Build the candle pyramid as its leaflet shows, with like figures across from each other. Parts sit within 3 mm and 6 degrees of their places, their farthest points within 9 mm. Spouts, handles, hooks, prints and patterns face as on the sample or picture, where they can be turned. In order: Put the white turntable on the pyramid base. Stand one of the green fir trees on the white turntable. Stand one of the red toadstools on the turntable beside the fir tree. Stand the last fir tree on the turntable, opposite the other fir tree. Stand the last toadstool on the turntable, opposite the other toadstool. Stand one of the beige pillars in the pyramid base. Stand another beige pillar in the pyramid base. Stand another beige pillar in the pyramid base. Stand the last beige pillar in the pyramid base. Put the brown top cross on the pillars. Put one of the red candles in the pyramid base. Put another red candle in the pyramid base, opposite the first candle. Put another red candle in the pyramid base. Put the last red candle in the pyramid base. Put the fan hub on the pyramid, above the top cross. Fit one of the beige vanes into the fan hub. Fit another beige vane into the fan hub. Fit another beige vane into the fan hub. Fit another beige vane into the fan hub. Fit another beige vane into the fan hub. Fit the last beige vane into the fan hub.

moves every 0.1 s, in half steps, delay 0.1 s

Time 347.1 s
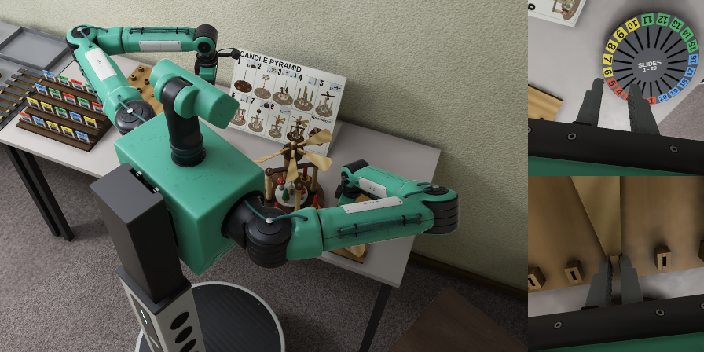C551 R568858505495600503459500409007e602753432 L456800589500600500496500400028e363748587

hold
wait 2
R500494496
R500488496502500498500
R500476498
R498462498
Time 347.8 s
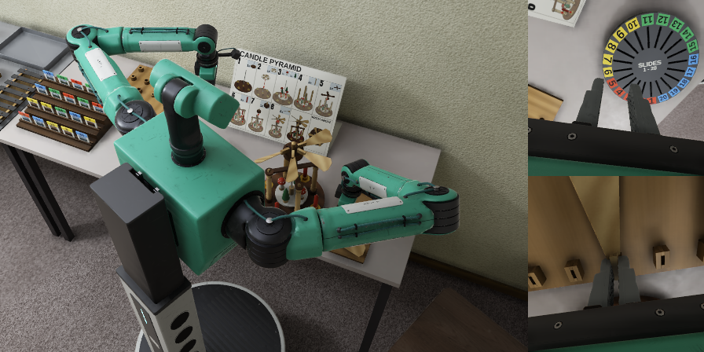C551 R568857505495600503459501409007e602753432 L456800589500600500496500400028e363748587

R498440498
R500418498e500456486
R500402500e500444480
R500392502500498502500e496444483
R498390504500492502500
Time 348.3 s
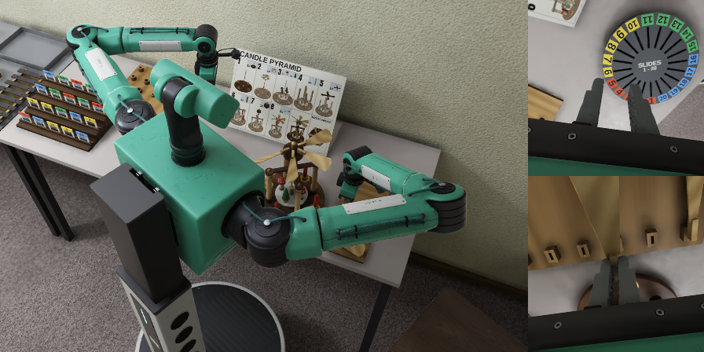C551 R568836506495600504459502409007e602739426 L457800589500600500496500400028e363748587

R497390508498488500500
R494392515498480500500
R490398521500472500500
R489416525500466500500
R489434529500464500500e489470527
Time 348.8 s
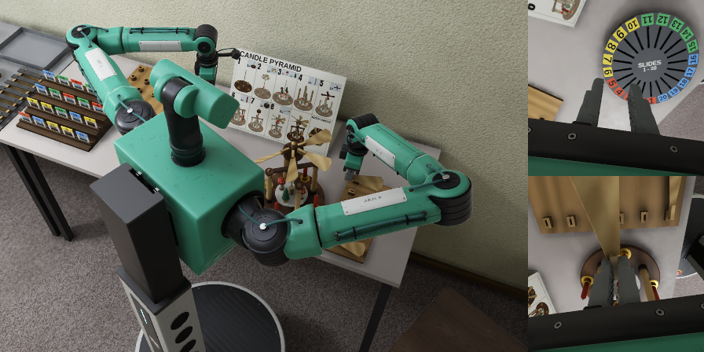C551 R566808510495600503477501403007e600728425 L456800589500600500496500400028e363748587

R488456531500464500500
R489470529500462498500
R489480529500462498500
R489484529502462500500
R489488529502462500500
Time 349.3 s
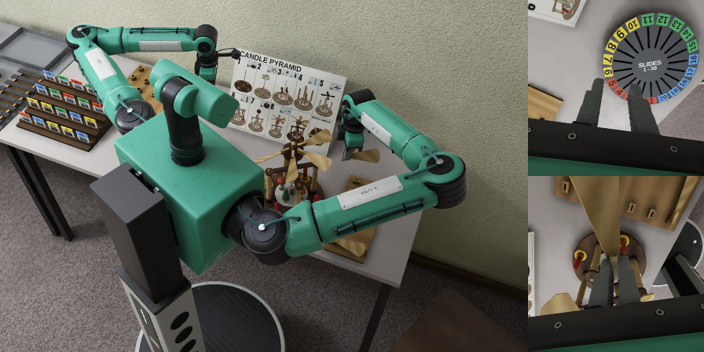C551 R563798518495600500512501401007e598725434 L456800589500600500496500400028e363748587

R489488529500462500500
R487486529500462498500
R487486529502462498500
R487488525502462500500
R488488521500462500500
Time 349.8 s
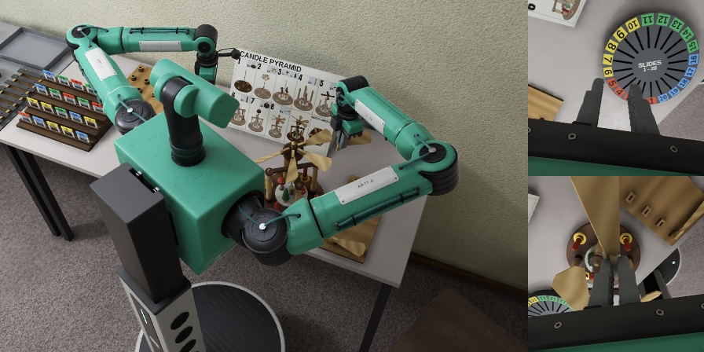C551 R560795526496600499543501410007e596725441 L456800589500600500496500400028e363748587

R486486518500462500500
R484486518502462498500e489494525
R481486512502462498500
R481486508500464500500
R490492503500478500500
